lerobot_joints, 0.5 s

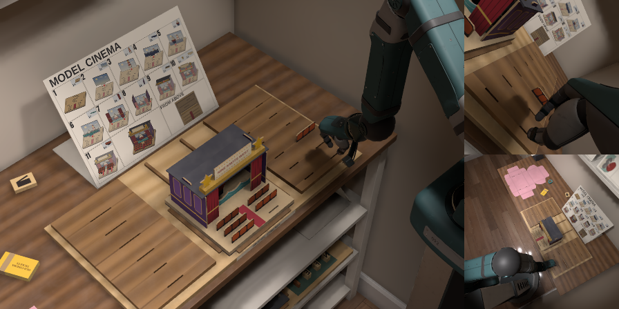R joints 106 53 128 -44 -23, -65 -444 88, -26 -7 -96, 4 -100 7, 6, tips 15 32 124, 16 62 125, 6 44 74. Torso joints 782. Base. Camera 944 323 1380, -45 -52 -73, -75 66 0
{"j1.pos": 105.8, "j2.pos": 52.9, "j3.pos": 127.6, "j4.pos": -43.8, "j5.pos": -22.7, "grip.pos": 6, "thumb_x.pos": 14.7, "thumb_y.pos": 32.0, "thumb_z.pos": 124.2, "index_x.pos": 15.6, "index_y.pos": 61.8, "index_z.pos": 125.5, "middle_x.pos": 6.4, "middle_y.pos": 43.5, "middle_z.pos": 74.3, "t1.pos": 782.1, "forward.pos": 0.0, "left.pos": 0.0, "turn_left.pos": 0.0}

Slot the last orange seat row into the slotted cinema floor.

{"j1.pos": 105.8, "j2.pos": 53.0, "j3.pos": 127.6, "j4.pos": -43.8, "j5.pos": -22.7, "grip.pos": 6, "thumb_x.pos": 14.8, "thumb_y.pos": 31.7, "thumb_z.pos": 124.3, "index_x.pos": 15.5, "index_y.pos": 61.9, "index_z.pos": 125.5, "middle_x.pos": 6.4, "middle_y.pos": 43.5, "middle_z.pos": 74.4, "t1.pos": 782.1, "forward.pos": -11.7, "left.pos": 0.0, "turn_left.pos": 0.0}
